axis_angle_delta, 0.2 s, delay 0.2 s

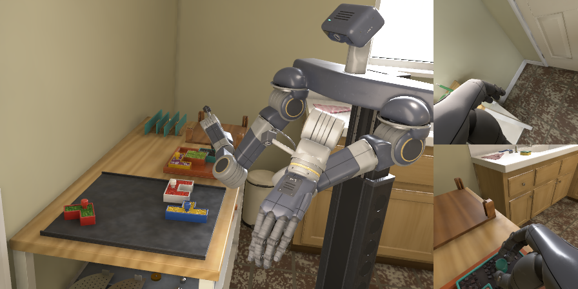R 46 -646 71, -7 -63 -77, -99 14 -2, 22, tips 14 28 124, 24 66 125, 6 65 125, -10 40 59, -20 36 58. L 582 296 280, 0 0 -100, -96 -28 0, 96, tips 15 12 123, 21 -106 124, 4 -106 125, -13 -107 122, -28 -104 102. Base. Camera 1085 788 721, -55 -76 -34, -82 56 7

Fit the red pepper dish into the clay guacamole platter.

right position: 6.8 1.2 4.2; rotation: 0.01 0.00 1.00 6.4; gripper: 3.9; thumb: 0.1 -0.8 0.0; index: 0.0 0.7 0.0; middle: 0.1 0.9 0.0; ring: 0.0 0.0 0.5; little: 0.0 0.2 0.0
left position: 0.0 0.0 0.0
